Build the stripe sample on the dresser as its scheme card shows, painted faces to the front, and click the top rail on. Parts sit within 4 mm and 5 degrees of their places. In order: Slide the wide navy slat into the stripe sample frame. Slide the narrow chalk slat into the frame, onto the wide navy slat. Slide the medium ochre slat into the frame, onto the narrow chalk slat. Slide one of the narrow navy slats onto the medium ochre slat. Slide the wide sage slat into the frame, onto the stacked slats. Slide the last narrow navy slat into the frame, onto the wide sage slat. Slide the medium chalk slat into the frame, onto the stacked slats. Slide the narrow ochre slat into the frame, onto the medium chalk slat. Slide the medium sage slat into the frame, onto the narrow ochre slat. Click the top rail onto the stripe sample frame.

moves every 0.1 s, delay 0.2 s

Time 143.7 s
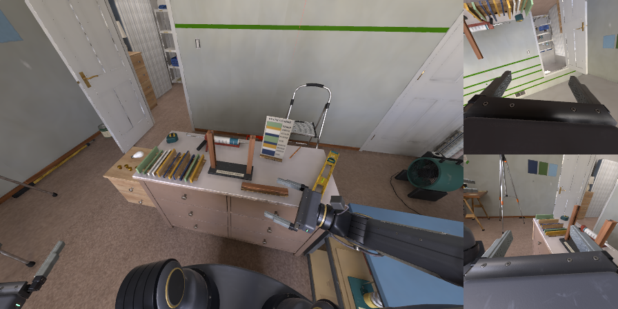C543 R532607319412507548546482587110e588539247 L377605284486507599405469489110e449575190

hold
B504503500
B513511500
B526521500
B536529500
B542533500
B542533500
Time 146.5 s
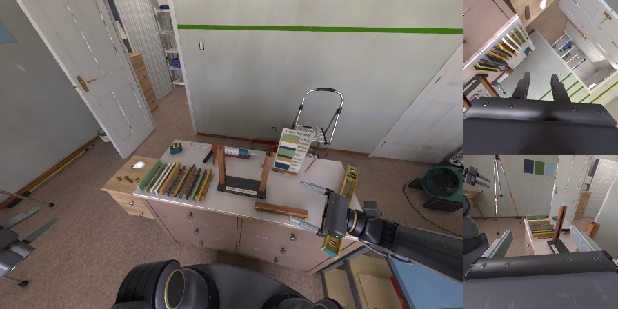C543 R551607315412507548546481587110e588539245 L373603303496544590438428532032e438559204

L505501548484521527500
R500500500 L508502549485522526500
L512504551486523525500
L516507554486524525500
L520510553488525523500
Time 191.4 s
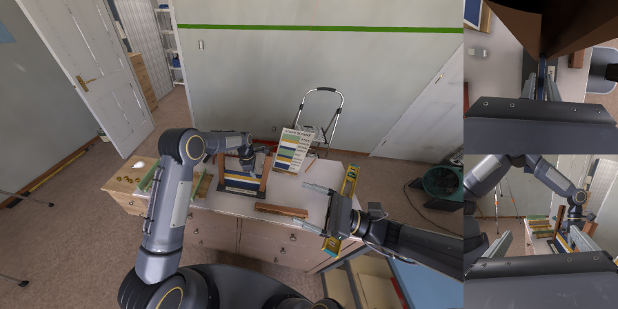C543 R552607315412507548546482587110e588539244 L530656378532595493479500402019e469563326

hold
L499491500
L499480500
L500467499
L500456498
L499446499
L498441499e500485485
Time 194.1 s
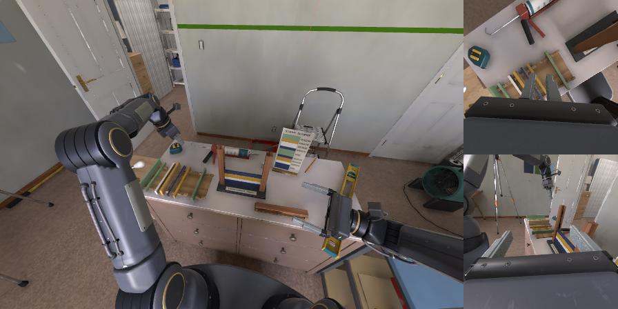C543 R552607315412507548546482587110e588539244 L436620399526594524568500427019e435550309

L454540510501485500500
L453539509500485500500
L453539509500484500500
L454539510501484500500
L454540509501484500500
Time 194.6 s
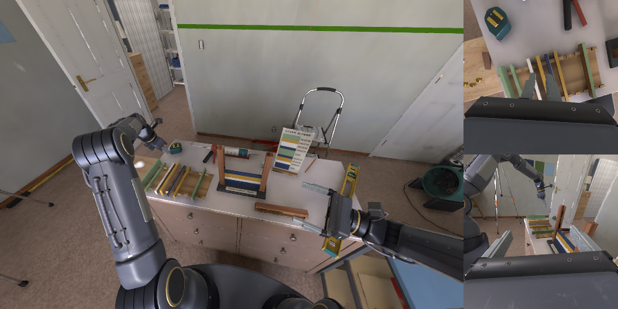C543 R552607315412507548546482587110e588539244 L411641405518594530586500449019e429559317

L455538509501485500500
L460533508501487500500
L467527506501489500500
L477519504501492500500
L485512502500495501500
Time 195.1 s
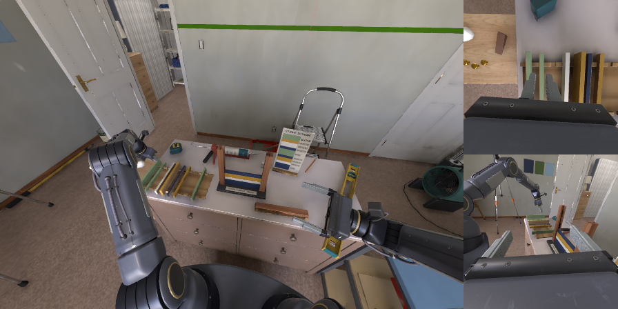C543 R552607315412507548546482587110e588539244 L388661410510593535597499474019e420576326

L493505501500497501500
hold
hold
hold
hold
hold
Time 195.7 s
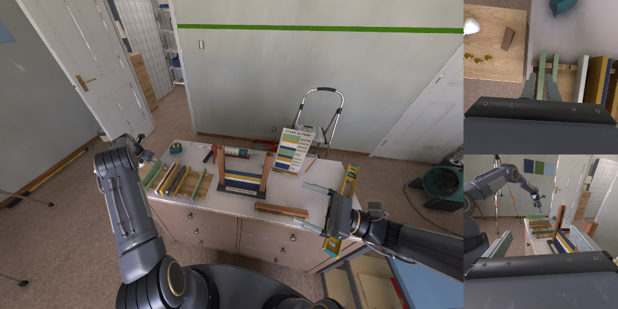C543 R552607315412507548546482587110e588539244 L382666411507593536598500481019e417583328

L502498499
L503498498
hold
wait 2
L500506502
L501513505500501499500
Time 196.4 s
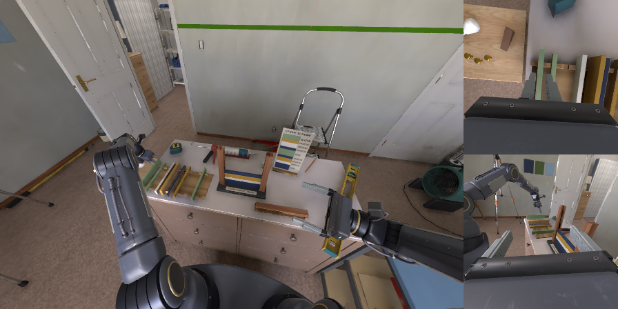C543 R552607315412507548546482587110e588539244 L383666411507593536598500481019e418582328

L502518507
L502519507
L502517506
L501513504501500500481
L501506502
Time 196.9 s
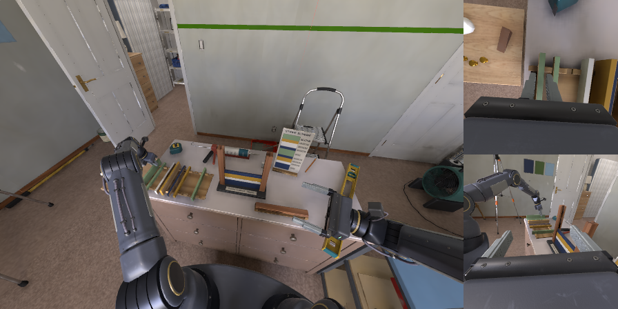C543 R552607315412507548546482587110e588539244 L383674414508593535598499480019e417589331

hold
hold
hold
hold
L500497499
L500489499
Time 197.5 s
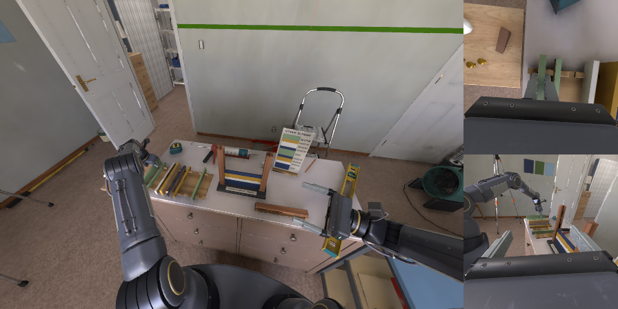C543 R552607315412507548546482587110e588539244 L383677415508593536598499480011e416592332

L500479499
L502467499
L506458497499501500500
L519453494499504500500
L533451491500507500500e520459488
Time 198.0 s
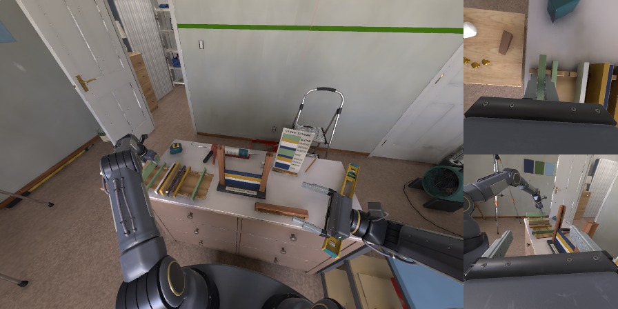C543 R552607314412507548546482587110e588539244 L384667415508593536598499480011e417588331

L542454489500509500500
L546456488500510500500
L547459487500510500500
L548459487500510500500
L547460488499510500500
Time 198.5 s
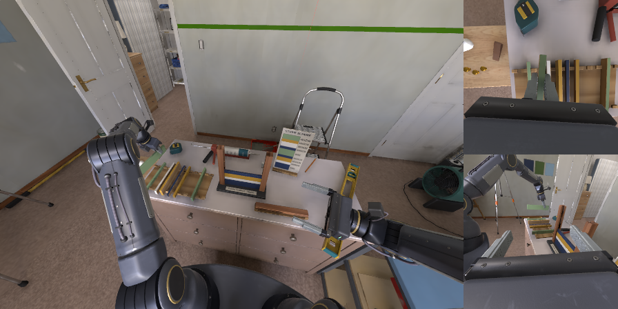C543 R552607315412507548546482587110e588539244 L403643411513593535594500466011e426568323

L547460488499510500500
L547459487500510500500
L547459487500510500500
L548461487500511500500
L551463487500512500500
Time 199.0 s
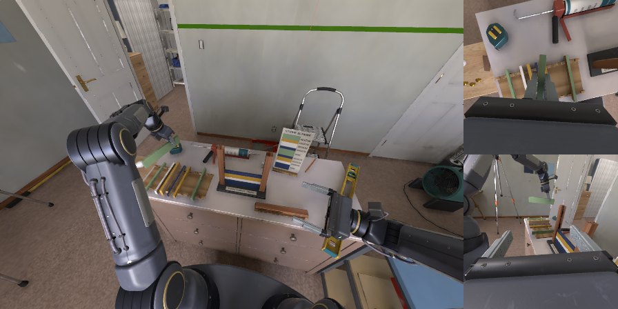C543 R552607315412507548546482587110e588539244 L428622404518593532586500450011e435552312

L553467486500514500500
L554471485499515500500
L557476485499517499500
L559480484500519499500
L560487483500520500500
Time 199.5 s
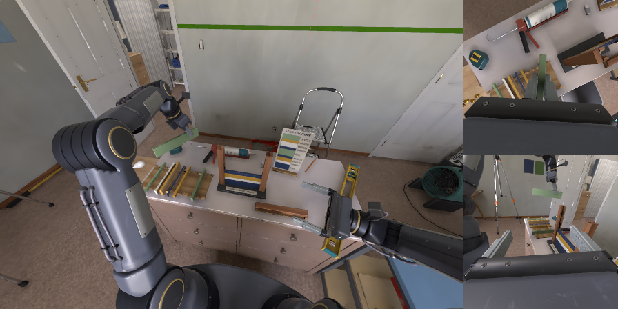C543 R552607315412507548546482587110e588539244 L452606399525593527573500432011e441546304

L561491482500521500500e517498502
L560497483500522500500
L562500483500524499500
L561504483500524499500
L561505482500524500500
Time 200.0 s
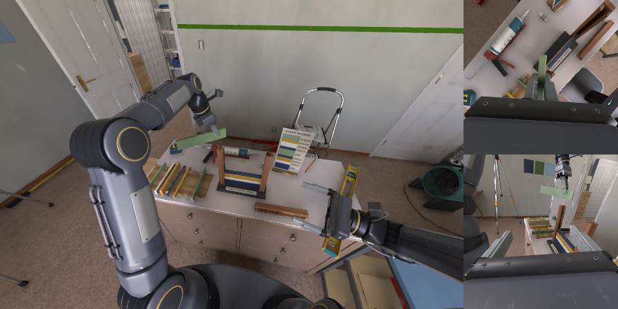C543 R552607315412507548546482587110e588539244 L488600389533593514540500408011e448544304

L559506482500524500500
L556505483500523500500
L551505484500521499500
L542504487500517499500
L530503491501512500500
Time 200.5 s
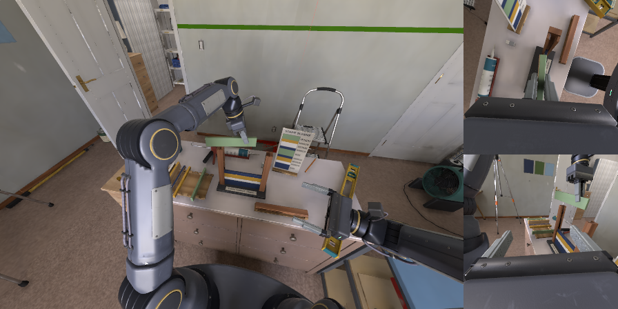C543 R552607315412507548546482587110e588539244 L519603381536593498497500400011e460549312

L518501494501508500500
L508499496
L502499498
hold
hold
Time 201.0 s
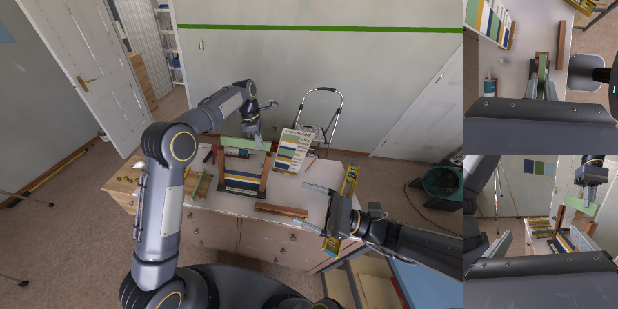C543 R552607315412507548546482587110e588539244 L531604377536593493480500402011e468553316

hold
hold
L497500499
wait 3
L499506499
L499513499
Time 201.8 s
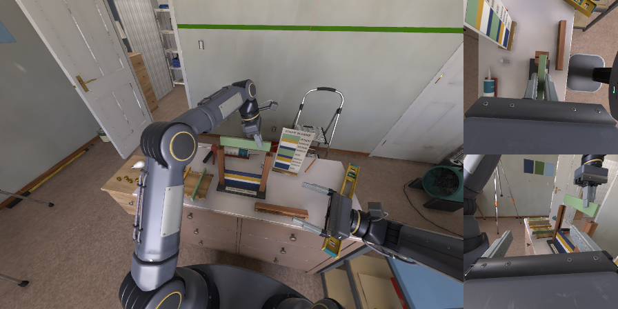C543 R552607315412507548546482587110e588539244 L531605378536593493480500402011e467553315

L498516499
L498514499
L499516499
L499523499
L498535500499500500500e502505505
